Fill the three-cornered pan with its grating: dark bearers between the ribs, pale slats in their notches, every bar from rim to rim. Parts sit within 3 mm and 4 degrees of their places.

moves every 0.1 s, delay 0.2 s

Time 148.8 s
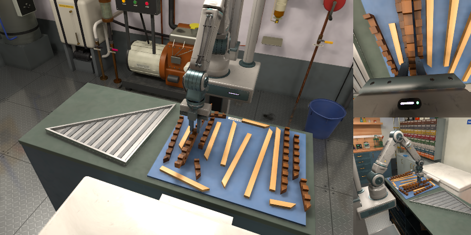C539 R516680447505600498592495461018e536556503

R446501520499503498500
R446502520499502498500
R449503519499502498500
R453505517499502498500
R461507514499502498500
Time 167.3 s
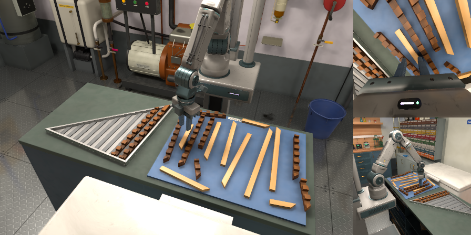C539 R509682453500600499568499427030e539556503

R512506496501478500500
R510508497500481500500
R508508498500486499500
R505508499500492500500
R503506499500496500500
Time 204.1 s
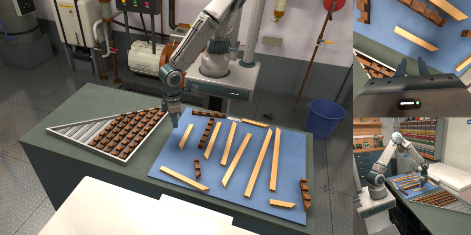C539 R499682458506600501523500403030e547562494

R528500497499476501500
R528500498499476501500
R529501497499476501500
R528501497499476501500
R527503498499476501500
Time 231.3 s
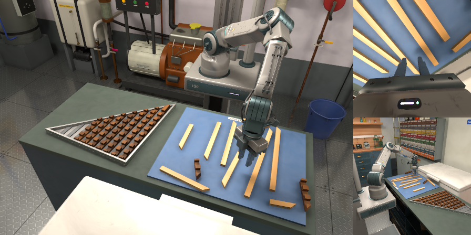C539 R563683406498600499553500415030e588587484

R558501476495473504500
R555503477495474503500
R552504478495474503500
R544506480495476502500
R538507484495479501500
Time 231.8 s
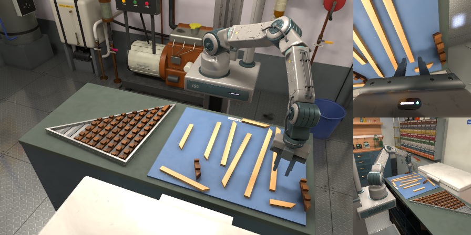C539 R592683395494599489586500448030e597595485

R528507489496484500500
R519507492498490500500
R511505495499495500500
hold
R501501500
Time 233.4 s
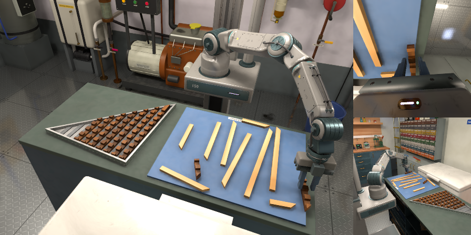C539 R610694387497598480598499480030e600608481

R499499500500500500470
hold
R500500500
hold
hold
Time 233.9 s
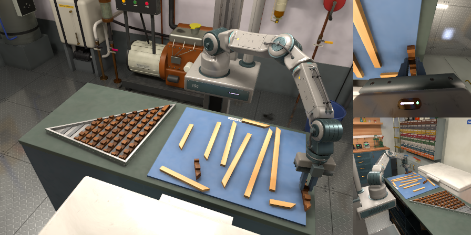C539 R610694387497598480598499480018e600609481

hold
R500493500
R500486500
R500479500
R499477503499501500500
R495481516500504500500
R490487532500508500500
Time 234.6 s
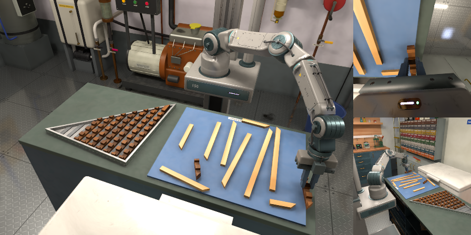C539 R610689387497598480598499480018e600605483

R486495548501510500500
R485501553501510500500
R487505545501507500500
R490506531500504501500
R495505516500502501500
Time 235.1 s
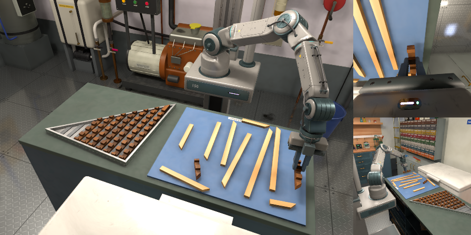C539 R606685403495598481595499468018e605589494

R498502506
hold
hold
hold
R500505500e503505499
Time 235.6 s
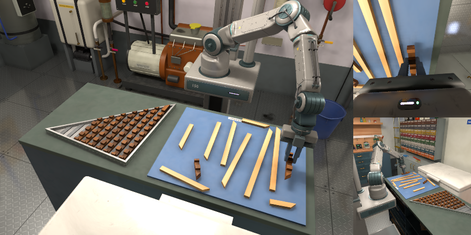C539 R603686412493598481593500464018e606585499

R500510500e504508498
R500513500
R501512500
R500511500
R500510500
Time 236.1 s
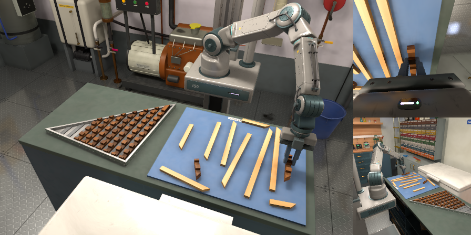C539 R603690412493598481593500464018e607587499

R500507500
R500506500
hold
hold
hold
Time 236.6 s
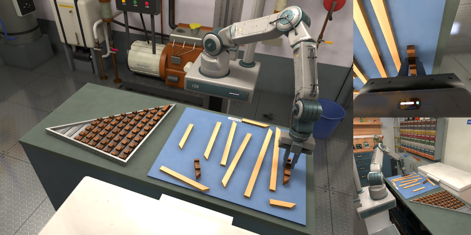C539 R603694412493598481593500464018e608589497

R499501500500500500512
hold
hold
hold
R500497500
R500493500
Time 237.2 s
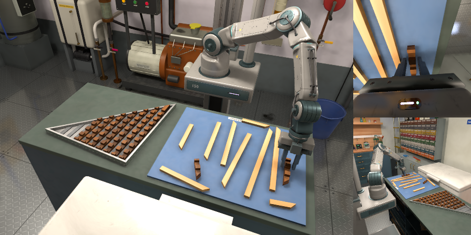C539 R603695412493598481593500464030e608589497

R500489500
R500485500
R499485499503500499500
R498487497506500497500
R497492493510500496500
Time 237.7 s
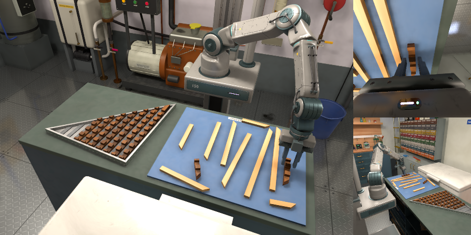C539 R603690411493598481593500464030e607587498

R497495490513500495500
R496498489516500494500
R495499488517500494500
R495500488515500494500
R496501490513500495500
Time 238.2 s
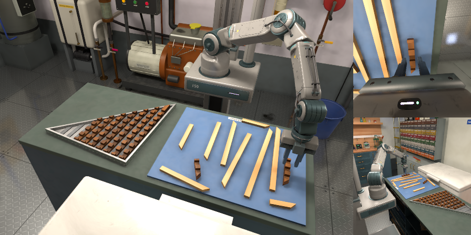C539 R602687408500600499593500464030e599591489

R497500493510500496500
R498500496506500497500
R499500497
R500500499
hold
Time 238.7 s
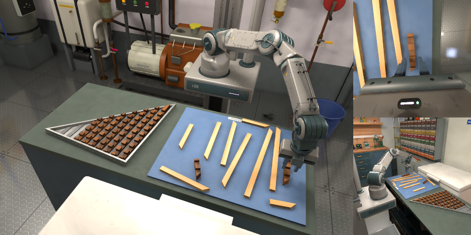C539 R600687403508598519593499464030e588604476

hold
hold
R500506500
R500513500
R500517500501500500500
R500516500
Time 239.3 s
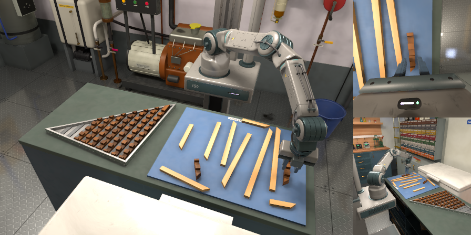C539 R600689403508598519593499464030e589605476

R500511500
R500507500500500500470
hold
hold
R499501500
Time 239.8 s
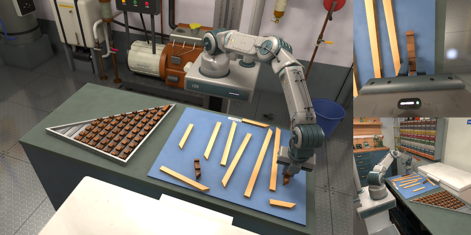C539 R600694403508598520593499464018e588608475

R499500500
R499494500
R499487500
R500479500
R499476501500501500500e502488506
R490477504500507500500
R479483507500513500500
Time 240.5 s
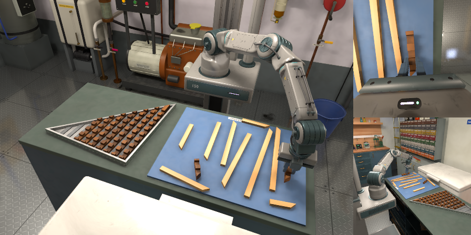C539 R600688403508598520593499464018e588606475

R465489511500521501500
R455493514501525501500
R445496518501528501500
R438498520501528501500e486474508
R435500521501529501500e484478506
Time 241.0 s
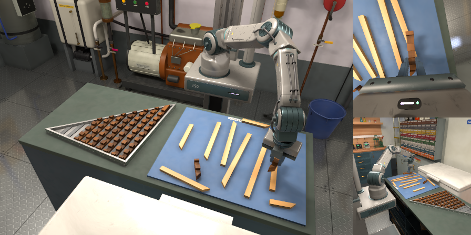C539 R585682408513598517578501438018e586594479

R435500521501529501500e482482504
R434500522501528501500e479485502
R434499522501528501500e477488500
R435500521501528500500e476491498
R435500521502528500500
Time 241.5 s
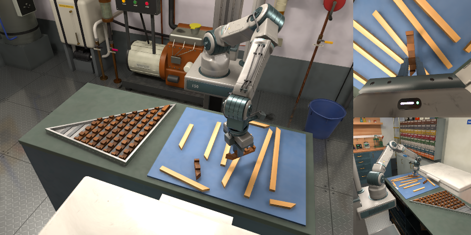C539 R553682418519598511539503408018e577583482

R435500521502528501500
R435499521501528501500
R435499521501528500500e470500495
R435500521501529500500e469503494
R436501521501528500500e468505493
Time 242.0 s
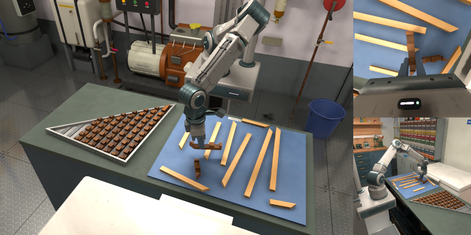C539 R517681430522598502486505401018e561579480

R436500521501528500500e465506494
R435499521501528500500e463508494
R434500521501528500500e461510495
R436500521501528499500e460511496
R435500522501528499500e458513498
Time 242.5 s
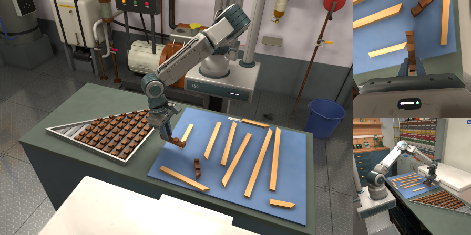C539 R484682440521597493441508420018e543583477

R435500521501529499500e458514500
R435499521500529500500e457515502
R436499521500528500500e457516504
R436500521500528500500e455518506
R435500521500528499500e454519509
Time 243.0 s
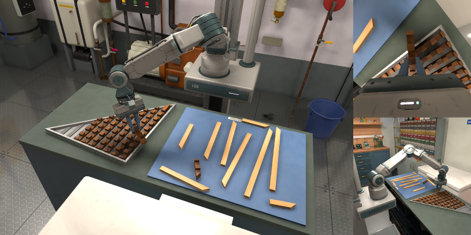C539 R455682450518597486412510454018e526588477

R435500521500528499500e453521512
R435501521500528499500e453522516
R436502521500528500500e454522519
R440503520499529500500e456522520
R445505518499528500500e461523520
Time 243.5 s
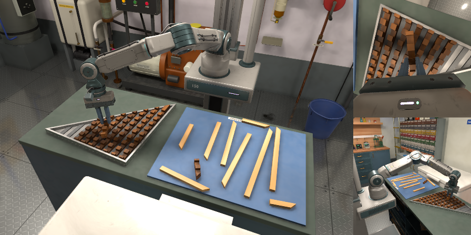C539 R423682460512597479401512501018e503599482

R453508514499525500500e467523519
R462509511500520500500e472521517
R473509508500513500500
R482507506500507500500
R491505503
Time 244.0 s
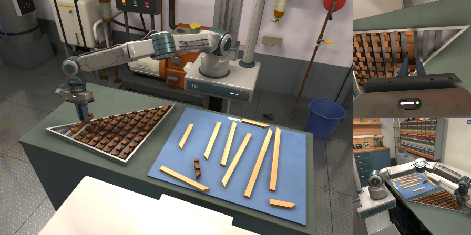C539 R398685468503597476410514541018e484610492

hold
hold
hold
R500499500500501500500
hold
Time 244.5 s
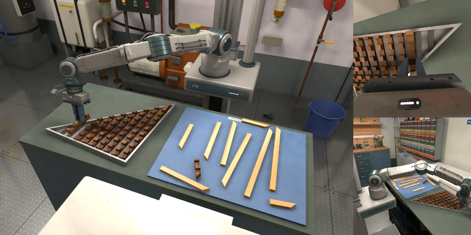C539 R395687469502597475412514545018e480613495

hold
hold
R500507499
R500513499
R500516499
R500513500
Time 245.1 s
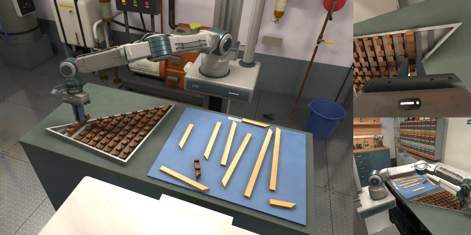C539 R395689469502597475412514545018e480615495

R500510500
R499507499
R497503499
R496501500500500501500
R498503499503500506500
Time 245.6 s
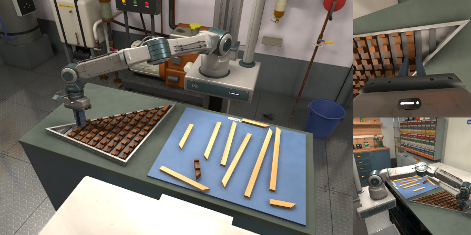C539 R395694469502597475412514545018e479617495

R500504499506500512500
R500505499505500510500
R500502499502500505500
R499502499
hold
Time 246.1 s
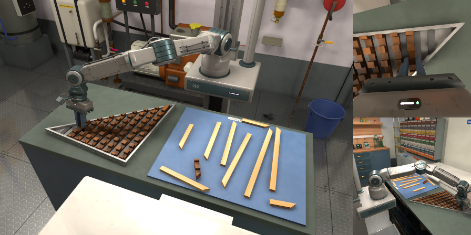C539 R395695468491598481411501546018e485615489

hold
R499502499500500500512
hold
hold
hold
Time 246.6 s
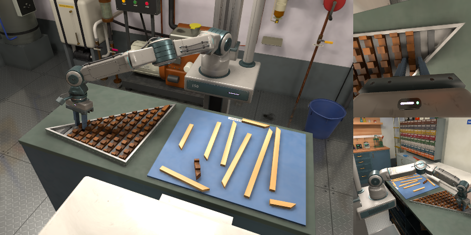C539 R394696468491598481411501546030e484616489

R500496500
R500489500e502497499
R500481501e503493499
R501476500
R503475499500496500500
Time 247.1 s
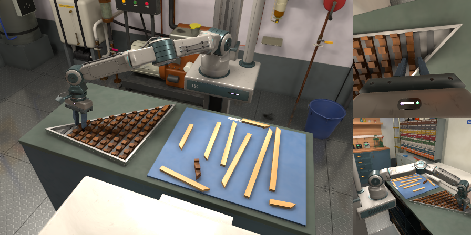C539 R394693468491598481411501546030e485615489

R508479496500490500500
R515486493499483500500
R522491490499476500500
R527496488499473500500
R531498486499471500500e517488492
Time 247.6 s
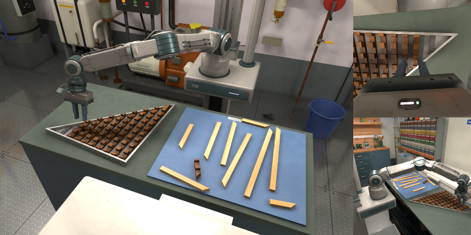C539 R398683466494598479405501531030e487609489

R534500484499471500500e518490490
R535500484499471500500e518490491
R536500484499472499500e517490492
R536500484498472499500
R535500484499472499500
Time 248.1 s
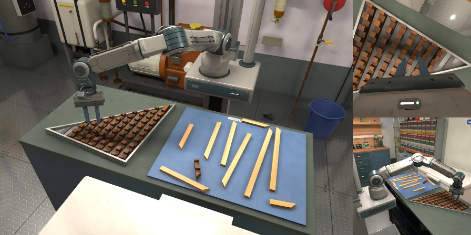C539 R414682459505597477402500481030e495602485

R535499484499471499500
R535500483499471499500
R535500484499471499500
R535500484499472499500e516497492
R535500484499472499500
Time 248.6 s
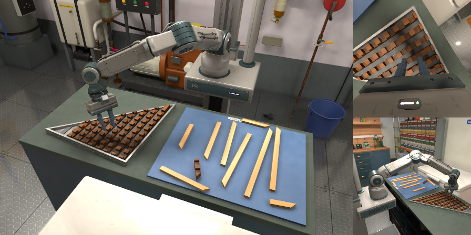C539 R434682450518596480426500433030e505597481

R535500484500472499500
R535500484500471499500
R534500484500471498500
R535500483499472498500
R534499484500472498500e518502492
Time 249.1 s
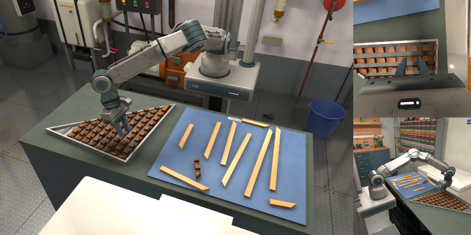C539 R450682443526596489462500407030e511595479

R536499484500472499500
R535501484500472499500
R535500484500472498500
R534500484501471498500
R535500483501471498500
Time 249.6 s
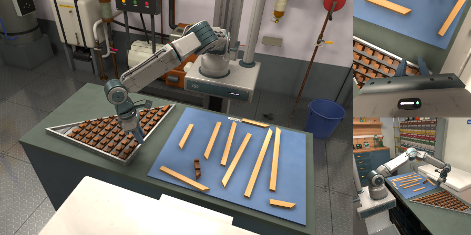C539 R469682434530595504515500401030e522595474

R535500484500472499500
R535499484500472499500
R535499484501472499500e522505493
R535500483501472499500e522508492
R535501484501472499500
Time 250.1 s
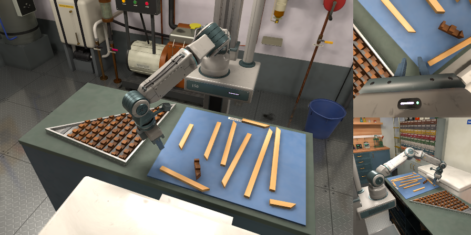C539 R485682426527595518557499418030e529596472

R535500484501471499500
R535500484502471499500
R535501484502472499500
R534502485501472499500
R532503485501472499500
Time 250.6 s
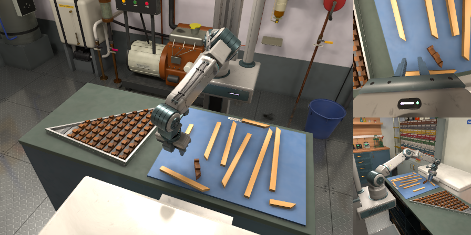C539 R502682418516594531589500455030e540599469

R528505487501474500500
R523507489502477500500
R518507492501483500500
R512507494500490500500e510508497
R507505497500495500500e507506497
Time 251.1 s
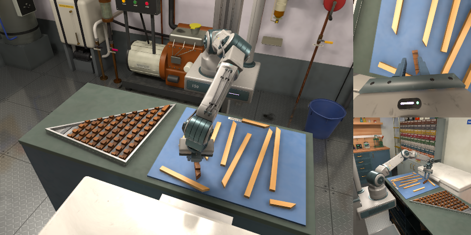C539 R517685412501593537600499498030e549603467

hold
R500500500
hold
hold
R500506500
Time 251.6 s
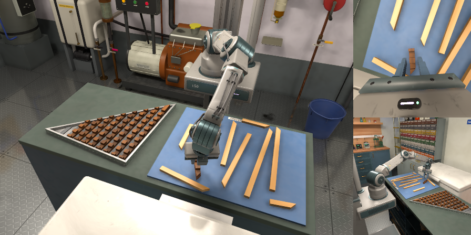C539 R519686411499593537600499505030e552606466

R499513500
R499518500
R499517500
R500512500
R500507500500500499470
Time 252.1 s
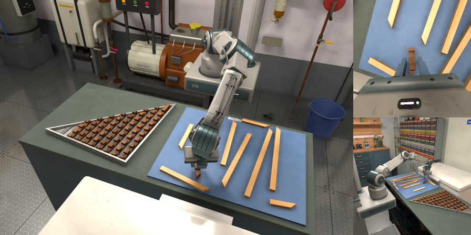C539 R519692411499593537600499505030e552608466

hold
R499501500500500500500
hold
R500500500
R500494500
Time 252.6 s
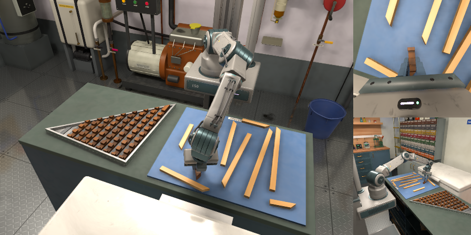C539 R519694411499593537600499505018e552610465

R500487500
R500480501
R499477501500501500500
R493479503500508500500
R485483506500516500500
